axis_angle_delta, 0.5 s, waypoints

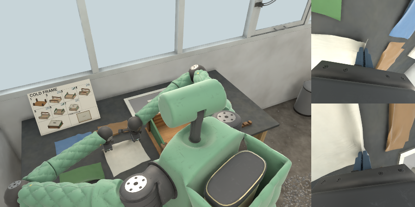R 636 -115 41, 33 -10 -94, 90 -27 34, 2. L 689 58 41, 33 -10 -94, 90 -27 34, 2. Base. Camera -295 489 1235, 58 -51 -63, -67 -74 -3

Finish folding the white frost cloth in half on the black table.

right position: -0.1 0.1 -0.4; rotation: 0.29 0.95 -0.09 0.5; gripper: 0.1
left position: -0.1 0.1 -0.2; rotation: 0.15 0.98 -0.08 0.4; gripper: 0.0
base: 0.0 0.0 0.0
